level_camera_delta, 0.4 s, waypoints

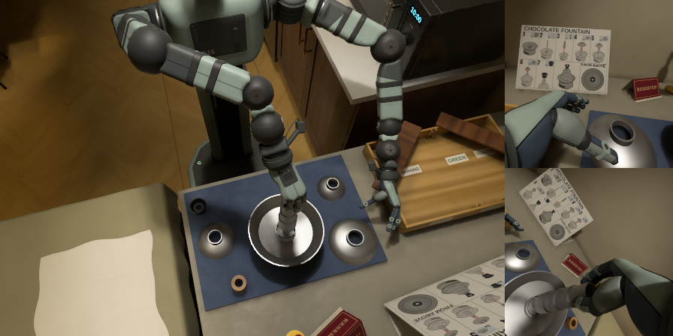R 65 774 335, 0 100 -1, 48 0 -88, 23, tips 13 19 105, 19 53 105, 4 57 106, -11 50 102. L 330 1013 372, -56 62 -54, -69 0 72, 81, tips 13 10 103, 18 -89 104, 3 -89 105, -11 -90 102. Base. Camera 1113, -3 88 47, 100 4 0

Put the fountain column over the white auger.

R500536500501501500485t501521494i499492497m500489495r500500500 L500499500 B500500500
